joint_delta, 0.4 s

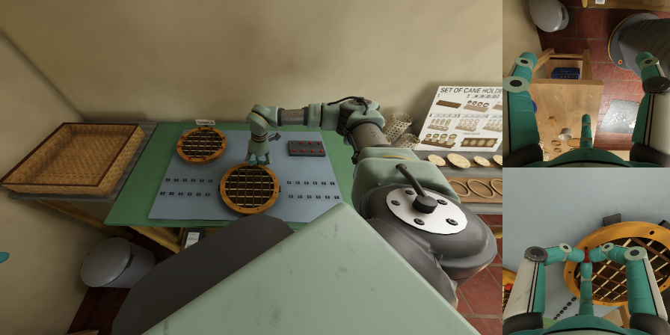R joints 70 52 -87 99 -134 95 52, 480 -302 61, 0 0 -100, -85 53 0, 7, tips 0 -12 132, 10 6 132, -10 6 132. L joints 114 78 -95 120 -123 129 -93, 359 402 317, 0 0 -100, 0 -100 0, 142, tips 0 82 147, 71 -41 147, -71 -41 147. Torso joints 418. Base. Head -30 53. Camera 90 -37 645, 52 -31 -80, -51 -86 0

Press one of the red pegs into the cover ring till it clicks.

R489495500488497488500493t500514490i481489483m518490484 B500500500
